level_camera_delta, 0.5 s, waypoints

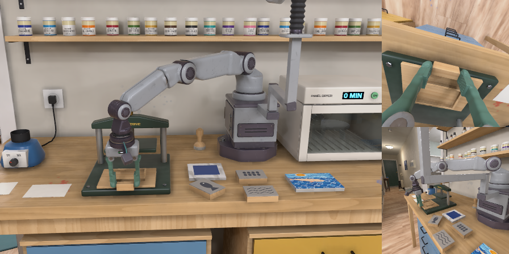R -188 439 946, 0 99 12, -100 0 -6, 49. Camera 491, 0 28 96, 100 0 0

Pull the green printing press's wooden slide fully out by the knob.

R501500487494500500489
